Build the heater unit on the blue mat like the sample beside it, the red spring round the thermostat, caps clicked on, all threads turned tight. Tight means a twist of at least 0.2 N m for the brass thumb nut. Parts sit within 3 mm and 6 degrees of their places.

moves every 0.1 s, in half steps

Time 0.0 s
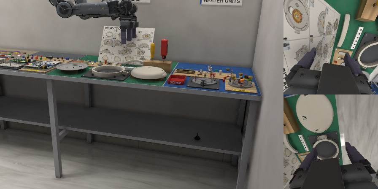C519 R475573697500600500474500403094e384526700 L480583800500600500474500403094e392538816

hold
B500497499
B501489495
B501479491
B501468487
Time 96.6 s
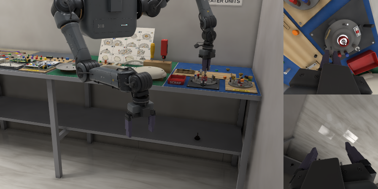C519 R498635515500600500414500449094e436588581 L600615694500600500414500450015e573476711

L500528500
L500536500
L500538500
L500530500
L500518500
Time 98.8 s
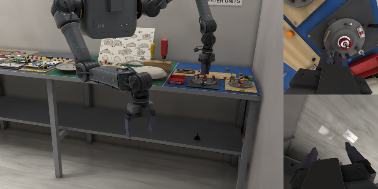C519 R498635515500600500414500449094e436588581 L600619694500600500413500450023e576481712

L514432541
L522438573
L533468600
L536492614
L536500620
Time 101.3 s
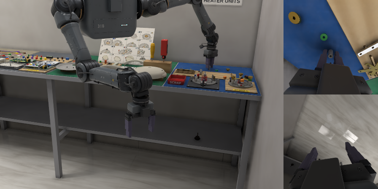C519 R498635515500600500414500449094e436588581 L623628764500600500413500450026e577504727

hold
hold
L500500500500500500482
hold
hold
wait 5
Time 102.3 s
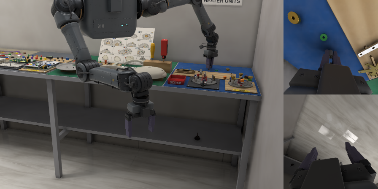C519 R498635515500600500414500449094e436588581 L623628764500600500413500450015e577504727

L499486486
L494472466
L487472431
L483478397
L480480381
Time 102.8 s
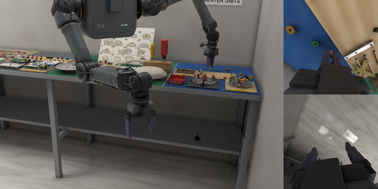C519 R498635515500600500414500449094e436588581 L620623749500600500413500450015e575493724

L480480381e493450476
L480480383e495458478
L480480383e495466482
L480480383
L480482383
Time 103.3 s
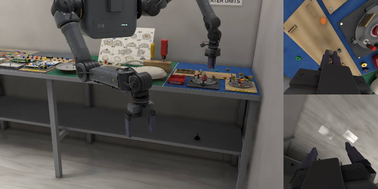C519 R498635515500600500414500449094e436588581 L614617716500600500413500450015e573482719

L480480383
L482480383
L482482385
L481482391e513508483
L485484405e515510481
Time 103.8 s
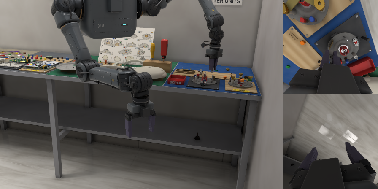C519 R498635515500600500414500449094e436588581 L609611684500600500413500450015e575481715

L488488423
L491492445
L494494466
L497498482
L498500492
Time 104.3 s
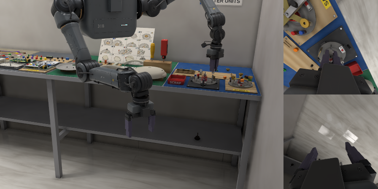C519 R498635515500600500414500449094e436588581 L606609671500600500414500450015e578484712

hold
hold
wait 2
L500506500
L500510500
L500510500
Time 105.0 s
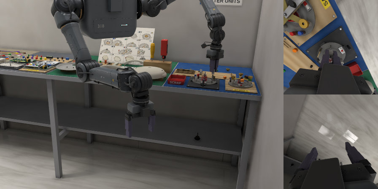C519 R498635515500600500414500449094e436588581 L606610670500600500414500450015e578485712

L500510500
L500512500
L500508500
L500504500
hold
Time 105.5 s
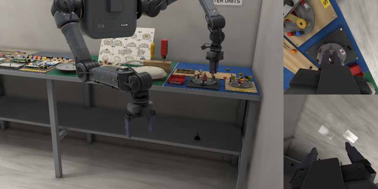C519 R498635515500600500414500449094e436588581 L606613670500600500414500450015e579487713

hold
hold
L500516500
L500534500
L498544500
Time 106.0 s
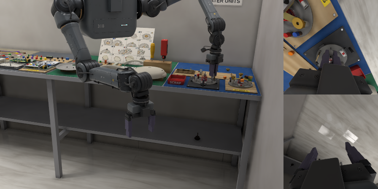C519 R498635515500600500414500449094e436588581 L606618670500600500413500450015e580490713

L500544500
L500534500
L500522500
L500510500
hold
hold
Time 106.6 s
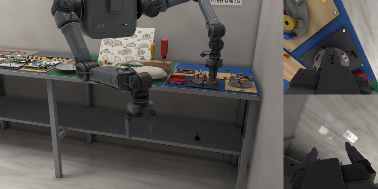C519 R498635515500600500414500449094e436588581 L606624670500600500414500450015e583497713

L500500500
hold
hold
hold
L500500500500500500510
L500500500500500500508
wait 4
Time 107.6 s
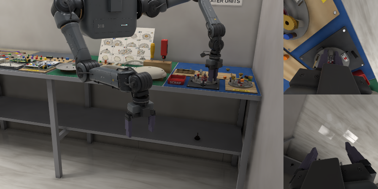C519 R498635515500600500414500449094e436588581 L606624670500600500414500450023e583497713

L500492500
L500472500
L500448506498500500504
L495424522498498500500
L488424545498496502500
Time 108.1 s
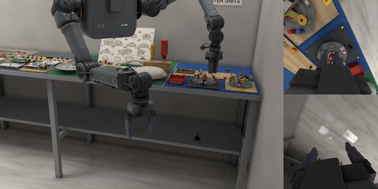C519 R498635515500600500414500449094e436588581 L606613672500600499414500449023e578486713

L480456579496492506500
L473488603496490508500
L470500613494490508500
L472500613494490508500e465470520
L472498613496490508500
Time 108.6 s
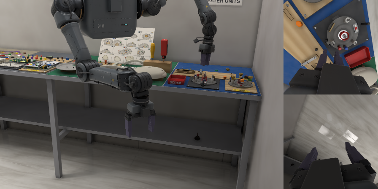C519 R498635515500600500414500449094e436588581 L598607702494600493419491442027e566473720

L473500611496490506500
L471500611496490506500
L471500611496490508500
L473500607496490508500
L477506593496492506500
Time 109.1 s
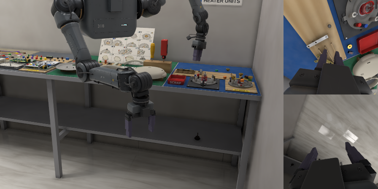C519 R498635515500600500414500449094e436588581 L591608733488599488426483435027e560471726

L483518569498492506500
L488528543498494506500
L495530520498496504500
L498522504
L500512498
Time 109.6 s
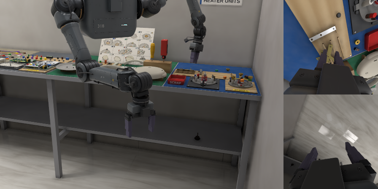C519 R498635515500600500414500449094e436588581 L588614741485598485429479433027e562478730

hold
hold
L498518498502498500500
L494538496504498500500
L492548494
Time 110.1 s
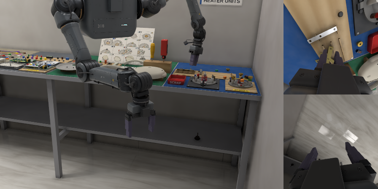C519 R498635515500600500414500449094e436588581 L588620740485598487430480432027e564481731

L494548494502500500500
L494536496
L496522498
hold
hold
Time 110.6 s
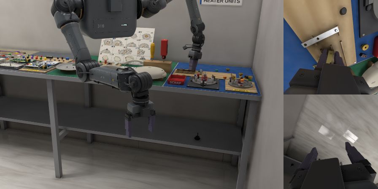C519 R498635515500600500414500449094e436588581 L587626739485598487430481431027e567488731

L500500500500500500482
L500500500
hold
hold
hold
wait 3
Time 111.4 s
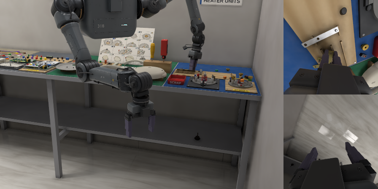C519 R498635515500600500414500449094e436588581 L587627739485598487430480432017e567488731

L500476496
L499456488500506498500
L498460464498534492500
L497476438497562486500
L496486424497574484500
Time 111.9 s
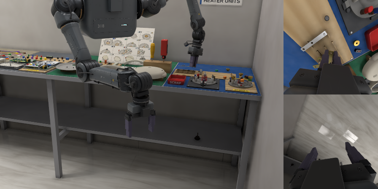C519 R498635515500600500414500449094e436588581 L586619731489599489414485451017e565479728

L496492420499578484500
L496492420501578484500
L496492420501576484500
L498492418503578486500
L496492420505578486500
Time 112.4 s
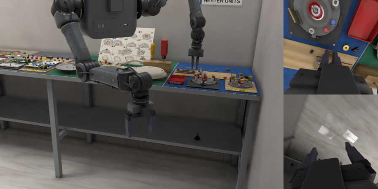C519 R498635515500600500414500449094e436588581 L585617709498600495403499524017e567474720

L496490420507578488500
L496492420509576488500
L496492420509576488500e522504467
L496492424510572491500
L497492434510562492500
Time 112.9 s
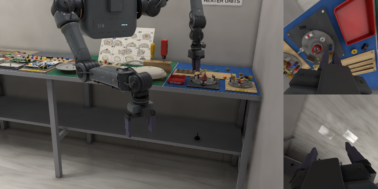C519 R498635515500600500414500449094e436588581 L584614687508600501444504583017e572474712

L499494446508552494500
L500496462506538496500
L499498476504524496500
L501498488502512498500
hold
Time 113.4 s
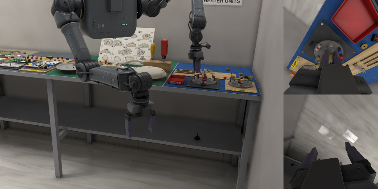C519 R498635515500600500414500449094e436588581 L584613677513599503473500596017e575477709

L500500498
hold
L500500500
hold
hold
L500504500
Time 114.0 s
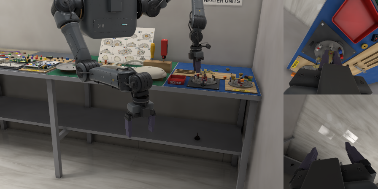C519 R498635515500600500414500449094e436588581 L584613677513599503473500596017e575477709

L500508500
L500508500
L500508500
L500510500
L500510500
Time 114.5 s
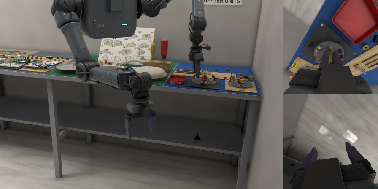C519 R498635515500600500414500449094e436588581 L584616677513599503473500596017e577479709

L500508500
L500508500
L500508500
L500508500
hold
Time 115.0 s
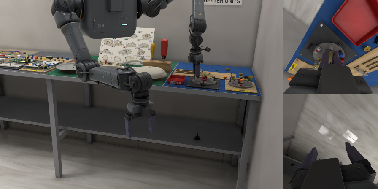C519 R498635515500600500414500449094e436588581 L584618677513599503473500596017e578482709

L500502500
hold
hold
L500506500
L500512500
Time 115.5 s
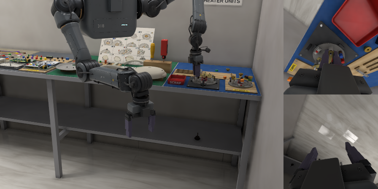C519 R498635515500600500414500449094e436588581 L584619677513599503473500596017e579483709

L500510500
L500506500
L500504500
hold
hold
L500504500502500500510
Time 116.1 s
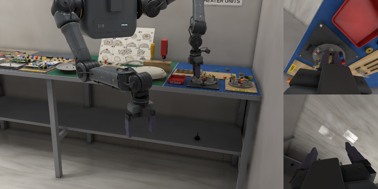C519 R498635515500600500414500449094e436588581 L584620677513599503473500596017e579484710

L500504500502500500508
hold
L500502500
L502486504500500500504
L508464510
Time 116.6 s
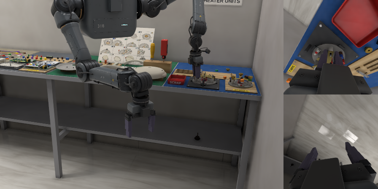C519 R498635515500600500414500449094e436588581 L584620677513599504473500596025e579484709

L522462533500500502500
L547480572500500504500
L561494599498500506500
L567500605498500506500e484482507
L567500605498500504500
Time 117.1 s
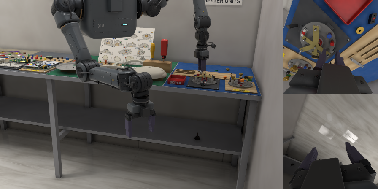C519 R498635515500600500414500449094e436588581 L597615697510600503473500596031e572474711

L567500605500500504500
L567500605500500506500
L567500605498500506500
L567500603498500504500
L565500603500500504500
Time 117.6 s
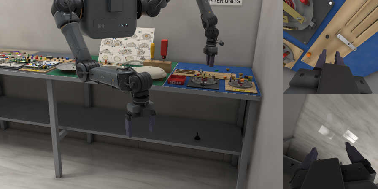C519 R498635515500600500414500449094e436588581 L616615726505600501474500596031e573479715

L565500603500500504500
L565500603500500504500
L561500595
L554500581500500502500
L539508558
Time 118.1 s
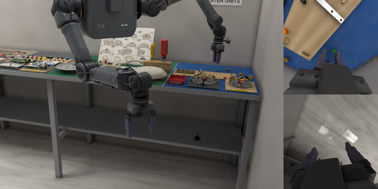C519 R498635515500600500414500449094e436588581 L632615753500600500474500597031e578495720

L520522533500500500500
L507524512500500500500
L502514502
hold
hold
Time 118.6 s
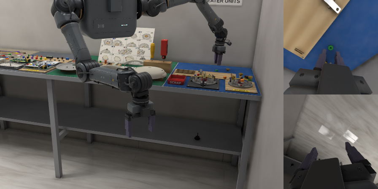C519 R498635515500600500414500449094e436588581 L635619757500600500474500597031e579502722

hold
hold
L500520500
L500538500
L498550498
L500548500
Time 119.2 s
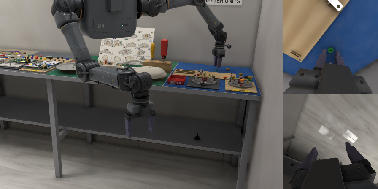C519 R498635515500600500414500449094e436588581 L635626757500600500474500597031e580507722

L500536500
L500520500
L502510500
hold
hold
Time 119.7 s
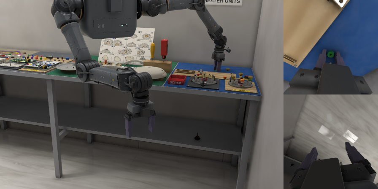C519 R498635515500600500414500449094e436588581 L635631757500600500474500597031e581513723

L500498502500500500481
hold
hold
hold
hold
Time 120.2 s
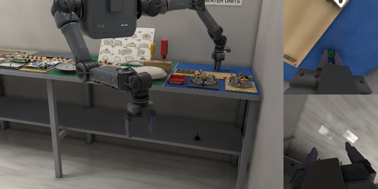C519 R498635515500600500414500449094e436588581 L635631757500600500474500597021e581513723

hold
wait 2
L496480492
L493462478
L483464443
L469476404
